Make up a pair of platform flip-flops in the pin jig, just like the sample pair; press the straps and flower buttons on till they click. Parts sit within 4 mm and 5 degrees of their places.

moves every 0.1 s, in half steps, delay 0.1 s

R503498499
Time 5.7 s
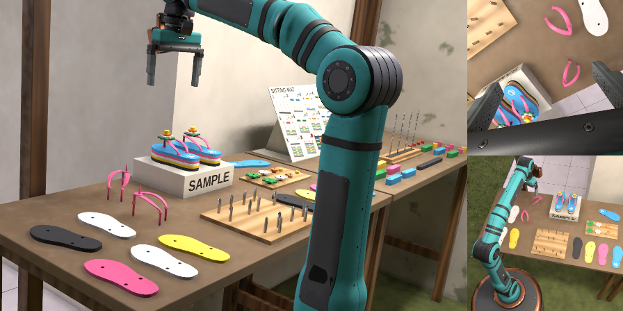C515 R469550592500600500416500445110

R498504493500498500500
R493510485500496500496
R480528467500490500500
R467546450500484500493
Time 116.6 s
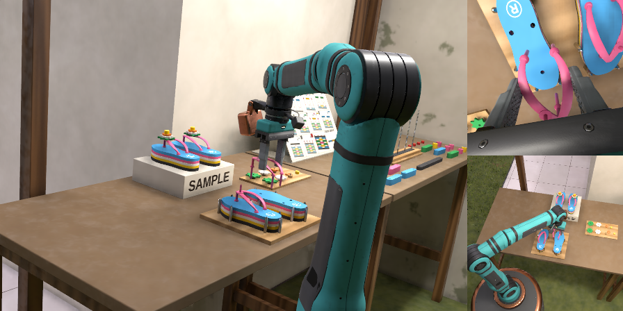C515 R540603611499600500435499424057

R529520498501492498500
hold
hold
hold
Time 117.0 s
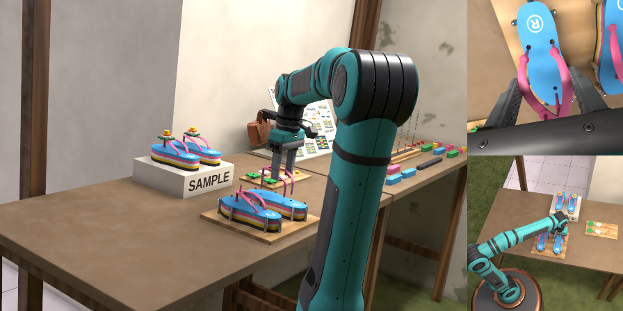C515 R545606611500600500439500421057

hold
R501498498
hold
hold
R499498497
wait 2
R501506498
R501512498502502501500
R501522498
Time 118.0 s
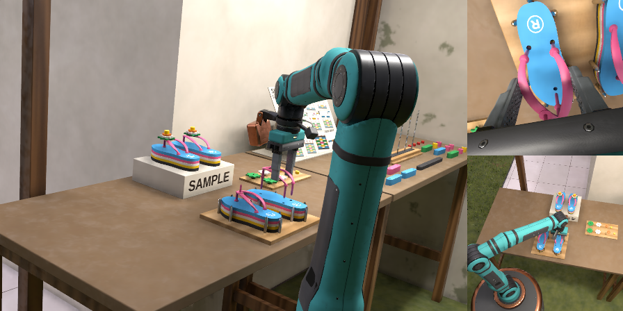C515 R545607611500600500438500421057

R499526497
R499532497
R501532498
R501532498
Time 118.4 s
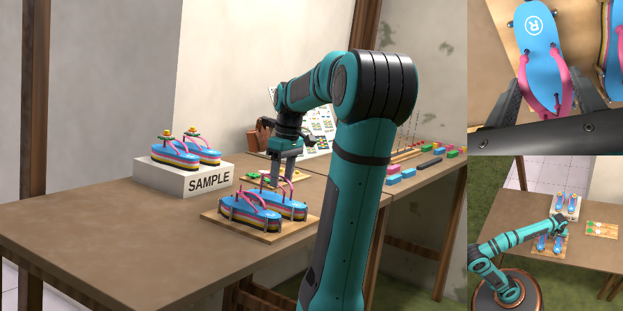C515 R545612611500600501438500422057

R501532498
R499528497
R501524498
R501518498
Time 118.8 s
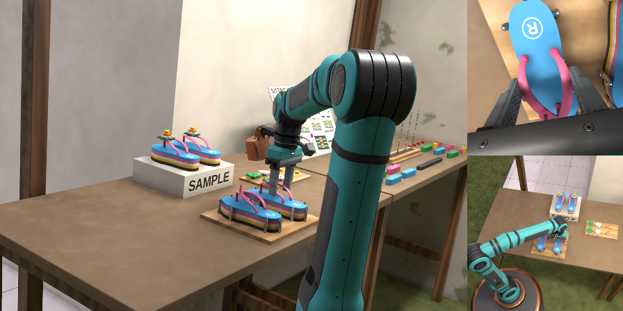C515 R545618611500600501438500422057

R501516498
R501520498
R501520498
hold
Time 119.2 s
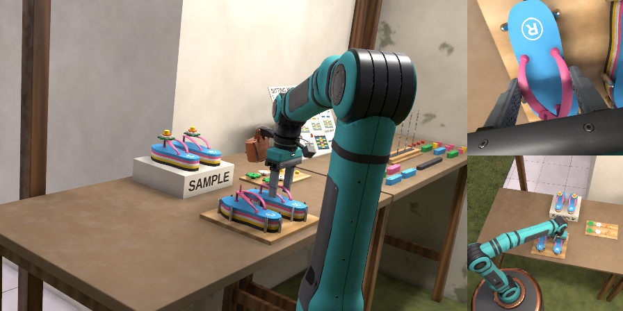C515 R545618611500600501438501421057

hold
R501510498
R501502498
R501494498
R501490498
R501488498500500500500
hold
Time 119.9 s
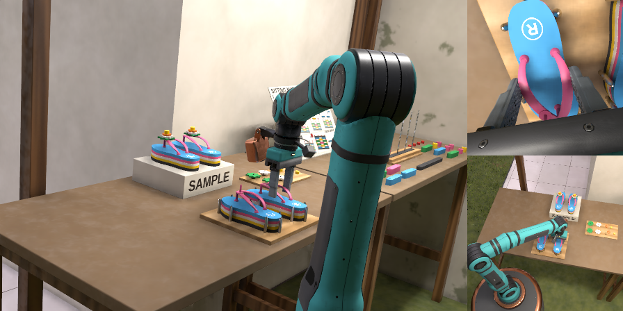C515 R545618611500600500438500422057

hold
hold
hold
R499500497
R499502497
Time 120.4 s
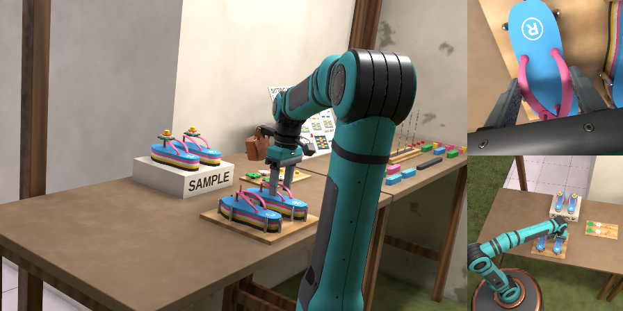C515 R545617611500600501438501421057

R501504498
R501504498
hold
R501498498500500500514
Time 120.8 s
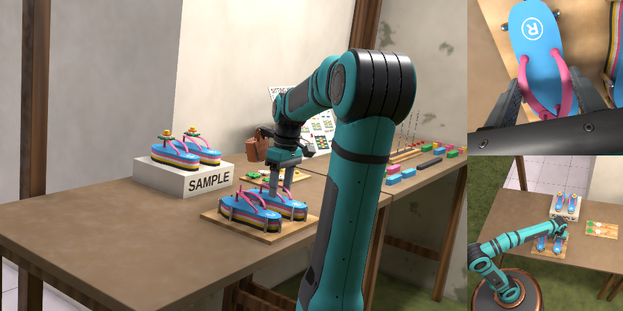C515 R545618611500600501438501421057

hold
R501498498
hold
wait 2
R499484497
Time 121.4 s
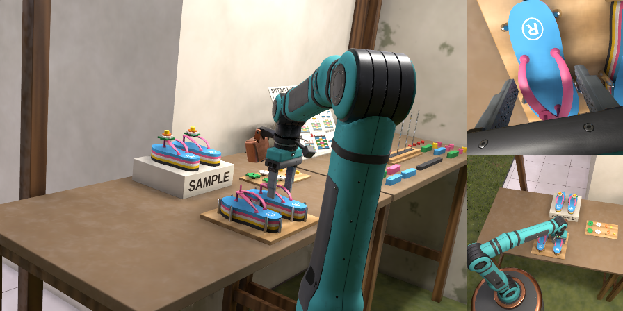C515 R545618611500600501438501421071

R500466500
R500436513500504500500
R501418532500512500500
R500424570500524500500
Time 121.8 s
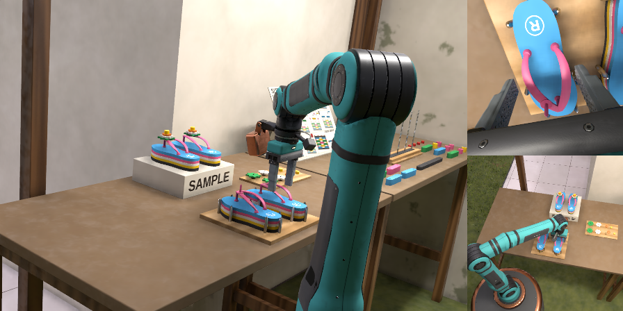C515 R545612613500600501437501422071

R499448604500534500500
R499480627500542500500
R500500636500544500497
R500514636500544500500
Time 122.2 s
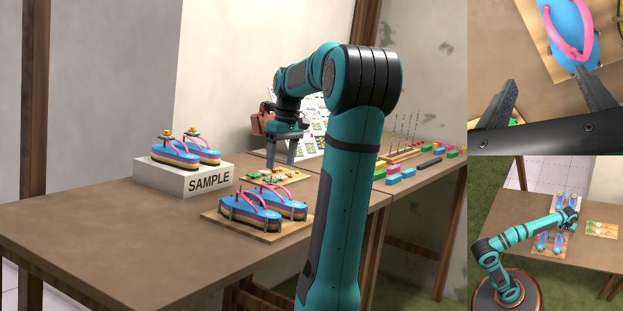C515 R545604634500600500420500440071

R500524634500544500500
R499532632502542501500
R498540629502542501500
R497548625502540501500
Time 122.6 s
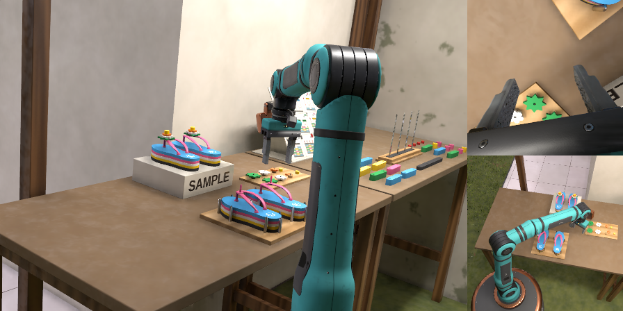C515 R544609657500600500407500462068

R498556618500538500500
R501556598500532500500
R500548577502526501500
R500534547503516499500
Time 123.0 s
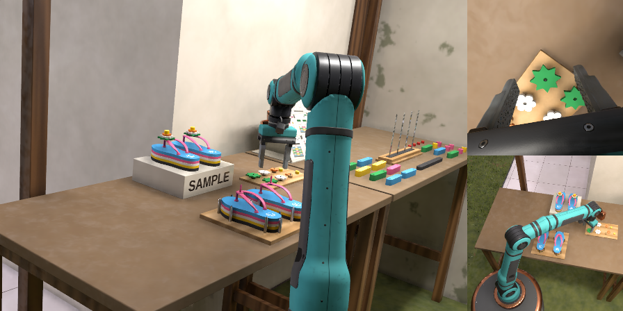C515 R544618675500600499402500481068

R499520525503510499500
R498508510
hold
hold
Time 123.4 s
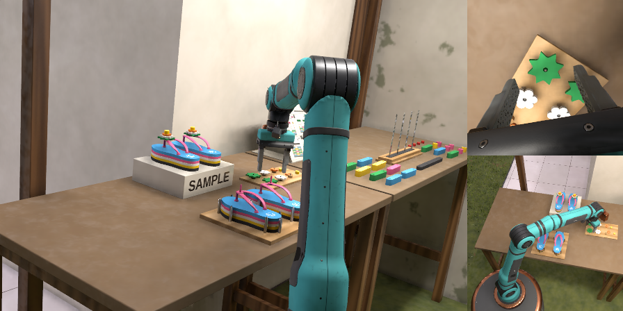C515 R544622680500600500401500487068

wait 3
R499496497
hold
hold
R499510496
R499522496500502500500
R499534496
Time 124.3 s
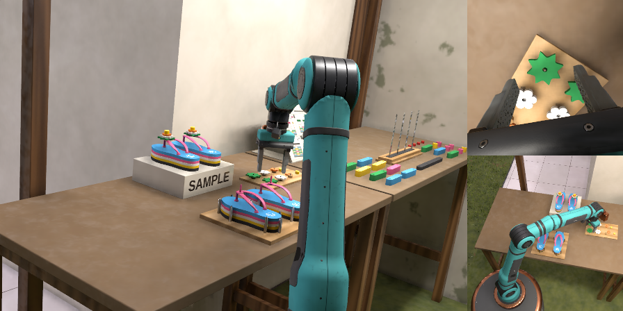C515 R544624680500600500401500487068

R499534497
R499528497
R499516497
hold
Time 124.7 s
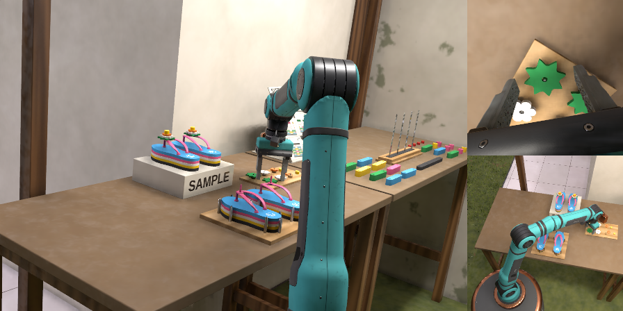C515 R544629680500600500401500488068

hold
hold
R501498498500500500460
R501498498500500500460
R499498497500500500460
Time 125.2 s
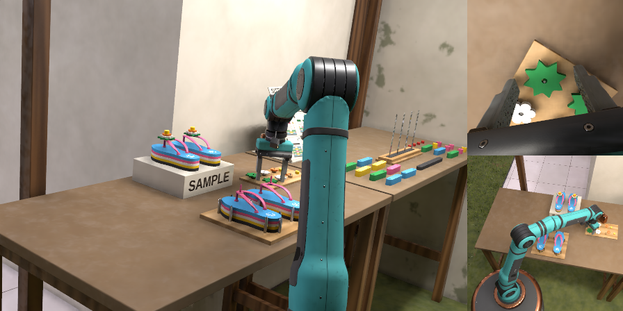C515 R544629680500600500401500488062

R499498497500500500490
R499498497500500500490
R501498498500500500490
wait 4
R499484497
R498468495
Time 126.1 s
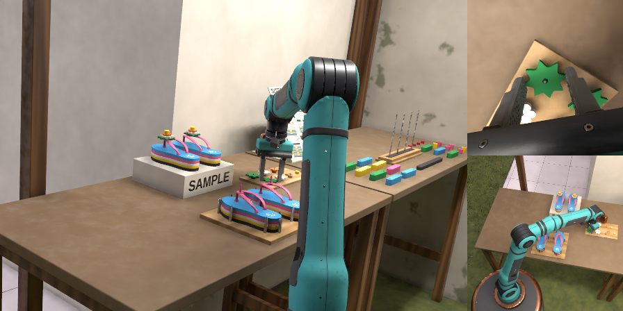C515 R544629680500600500401500488048

R493442478
R487424455
R477418423
R470424400
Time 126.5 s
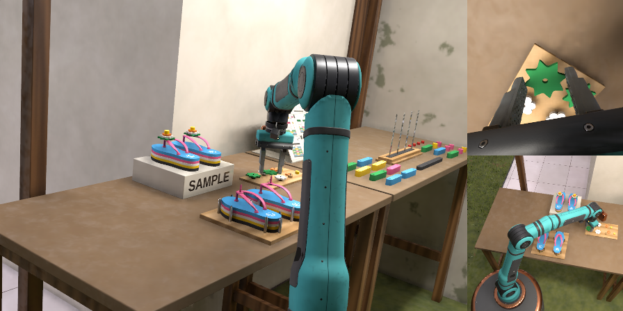C515 R543620675500600500401500488048

R465438385
R463448378
R464456376
R463460374
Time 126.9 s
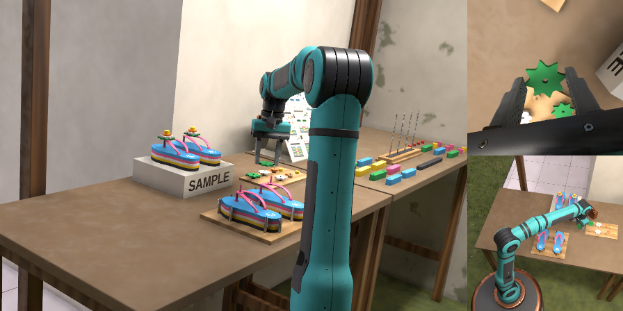C515 R537610656500600500401500488048

R461464373
R461468373
R462474371
R462478371
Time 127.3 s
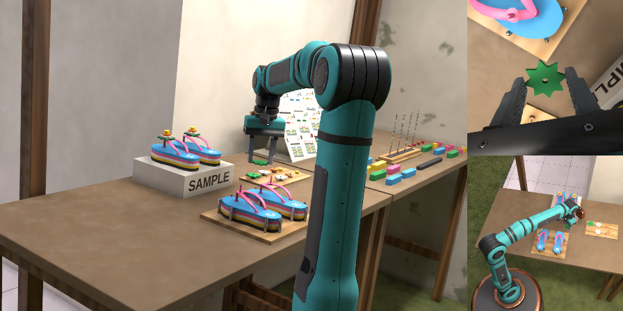C515 R530604634500600500401500488048

R460484369
R460490371
R462498371
R464504376
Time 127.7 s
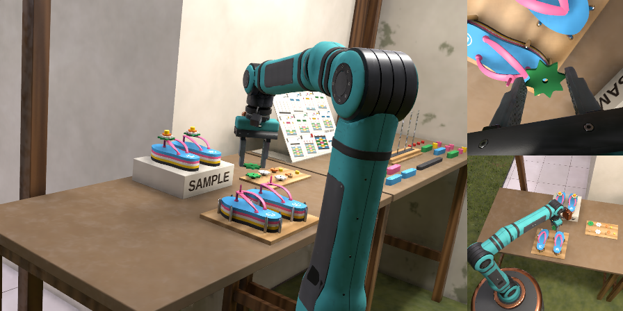C515 R523602611501600500401501488048

R469510393
R475514416
R483514447
R490510469
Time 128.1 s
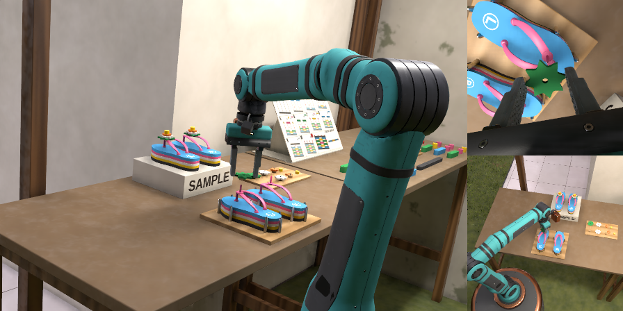C515 R518603593500600500401500488048

hold
hold
R501498498
R501498498
hold
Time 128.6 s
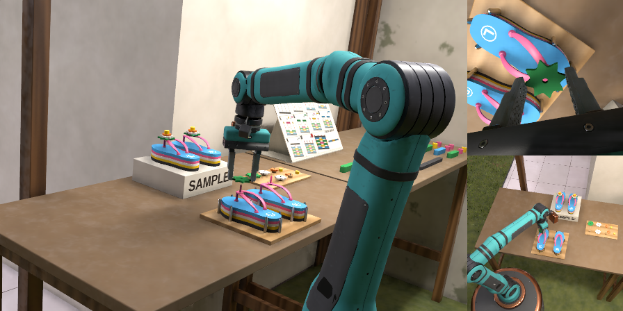C515 R517605591500600500401500488048

hold
R501504498
R503512499
R503522499
R503528499
R501528498
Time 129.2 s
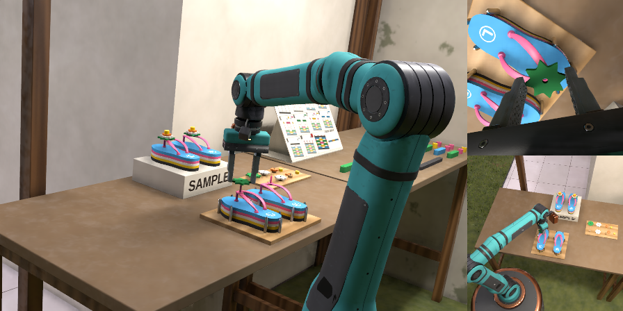C515 R517607591500600500401500488048

R501526498
R501518498
R501512498
hold
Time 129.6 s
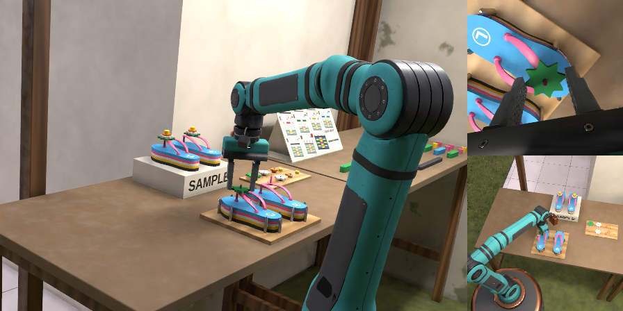C515 R517612591500600500401500488048

R500500500500500500515
hold
hold
hold
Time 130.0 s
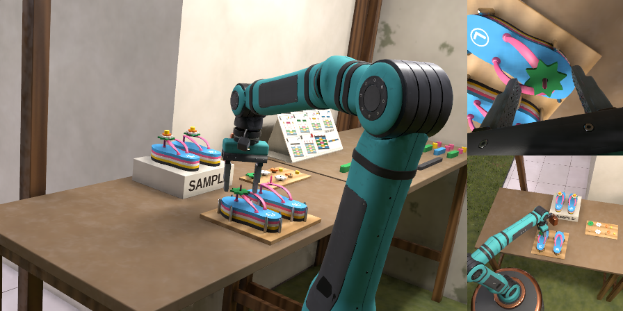C515 R517612591500600500401500488063

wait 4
R503500499
hold
hold
hold
R501484498
R502470501
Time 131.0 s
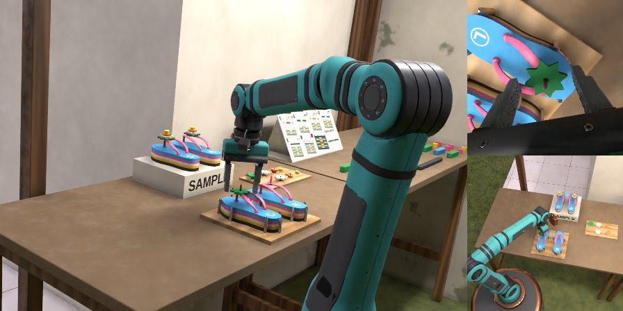C515 R517613591500600500401500488063

R503444514
R507432534
R510436572
R515456601500500500503
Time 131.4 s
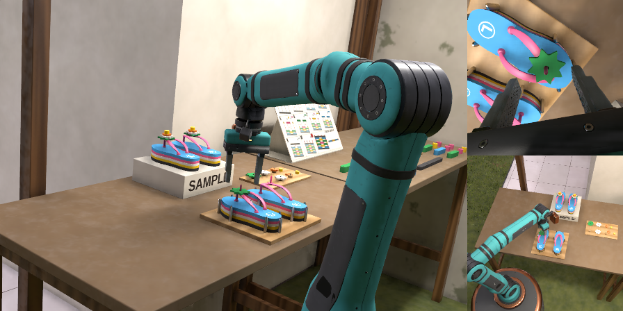C515 R518603595500600500401500488063

R517478623
R520492628
R520500628
R520506628
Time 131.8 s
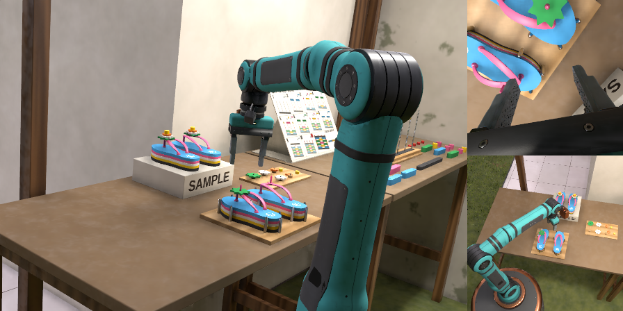C515 R521600616500600499401500488066

R520512628
R520516628503498499503
R520520628
R518522626
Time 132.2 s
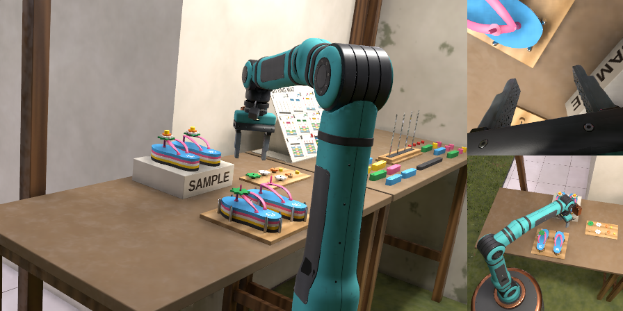C515 R524601636500600499401500487069

R518526626
R517530623
R517534623
R518538621
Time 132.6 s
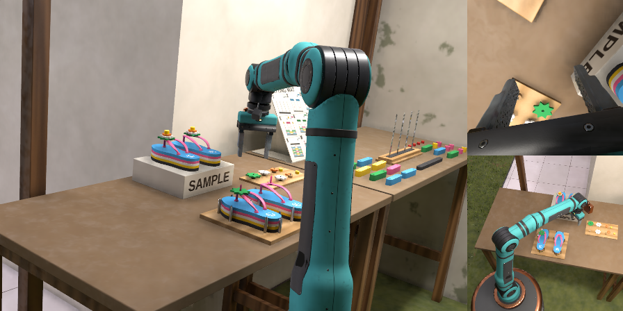C515 R527606659500600500401500487069

R517546617
R516550610
R512552590
R510546567
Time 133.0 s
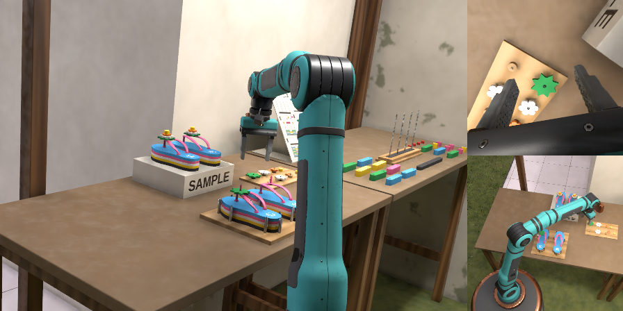C515 R530614680500600500401500487069

R507532541502500501500
R501518520
R500508506
hold
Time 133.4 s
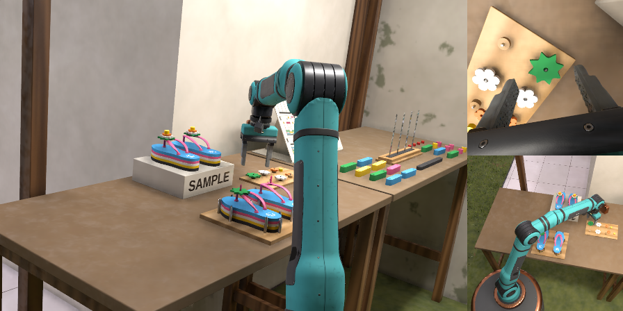C515 R531621690500600500401500487069

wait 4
R499496497
hold
hold
R499510497
R497522497500502500500
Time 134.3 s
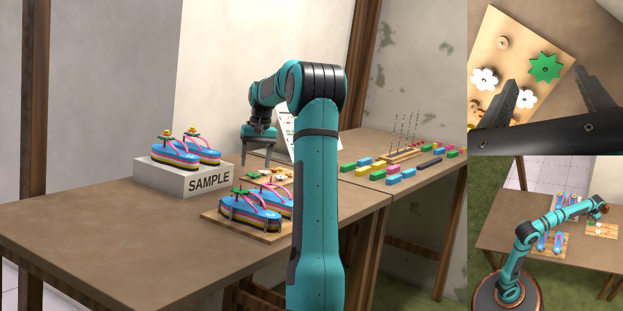C515 R531622690500600500401500487069

R497534497
R499534497
R501526498
R501516498
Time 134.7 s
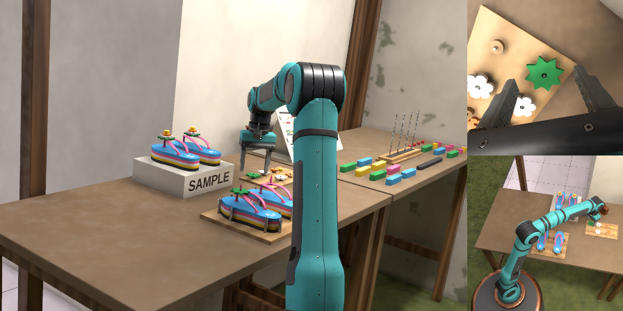C515 R531627690500600500401500487069

R499506497
hold
R499498497
R501498498500500500460
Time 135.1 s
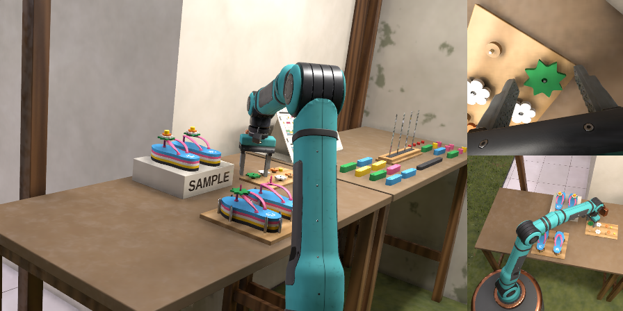C515 R531629690500600500401500488069

R501498498500500500460
R501498498500500500460
R499496497500500500460
R499496497500500500490
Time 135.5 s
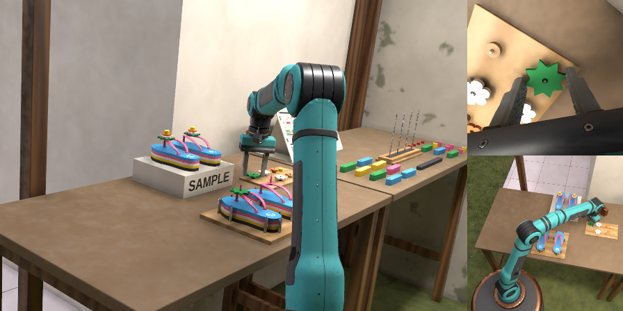C515 R531630690500600500401500488048

R499496497500500500490
R499498497500500500490
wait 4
R501482498
R500466494
R504442472
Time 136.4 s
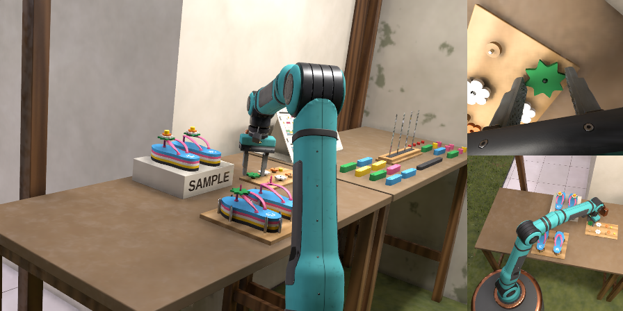C515 R531629690500600500401500488048

R505430444
R509426412
R510432389
R513444377
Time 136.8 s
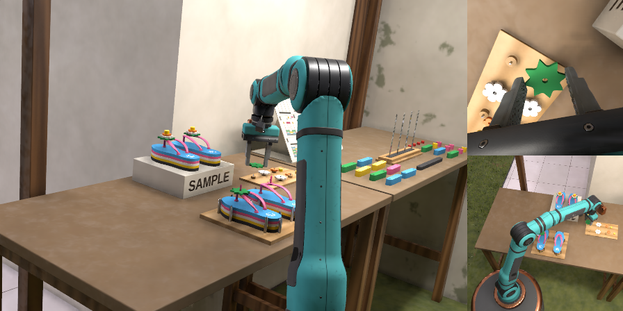C515 R532617680500600500401500488048

R513450371
R513458369
R512462366
R515466365
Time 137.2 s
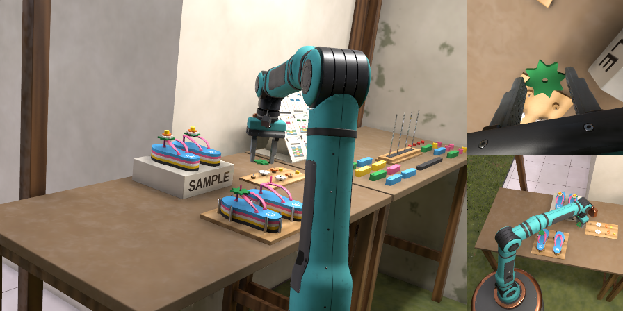C515 R535609655500600500401500488048

R513468364
R515474365
R513478371
R511488387
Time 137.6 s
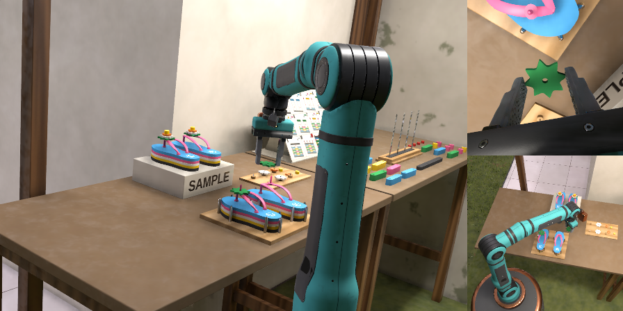C515 R537605634500600500401500488048

R509494412
R504504442
R503506467
R501506485
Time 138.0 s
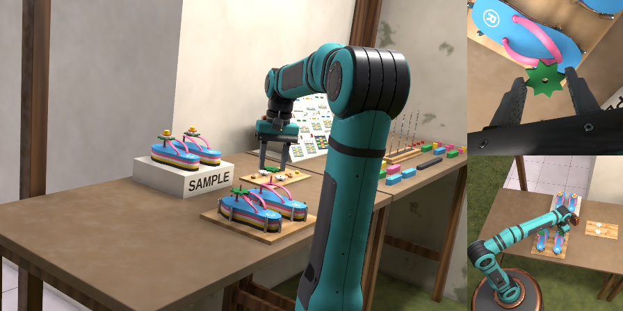C515 R538604619500600500401500488048

hold
hold
hold
R501504498
R501510498
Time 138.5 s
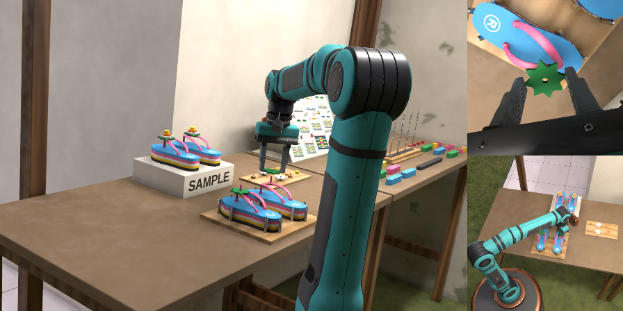C515 R539605619500600500401500488048

R501520498
R501526498
R501528498
R501526498
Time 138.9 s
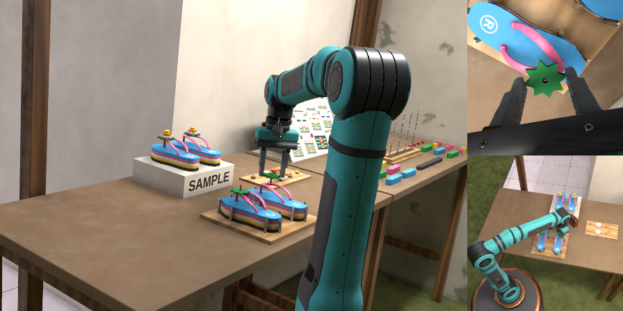C515 R539610619500600500401500488048

R501518498
R501512498
hold
R499500497500502500515
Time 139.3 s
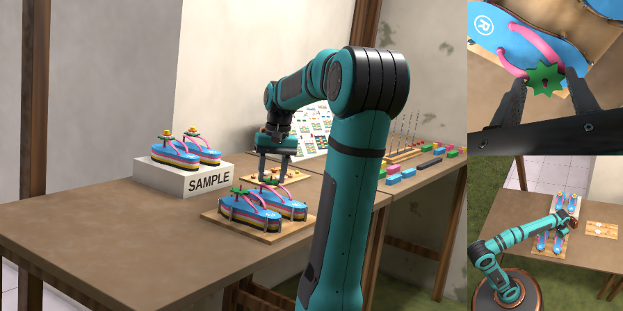C515 R539613619500600500401500488048

hold
hold
R501498498
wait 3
R501486498
